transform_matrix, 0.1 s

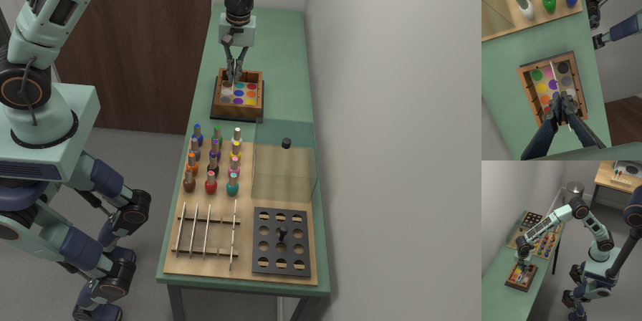R 466 287 89, 0 0 -100, -100 1 0, 2. Camera 482 -634 779, 2 65 -76, 100 5 7
matrix: -0.010 -1.000 -0.003 0.466 -1.000 0.010 0.001 0.287 0.000 0.003 -1.000 0.089; gripper: 0.002

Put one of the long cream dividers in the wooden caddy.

matrix: -0.010 -1.000 -0.003 0.466 -1.000 0.010 0.001 0.287 -0.001 0.003 -1.000 0.077; gripper: 0.000
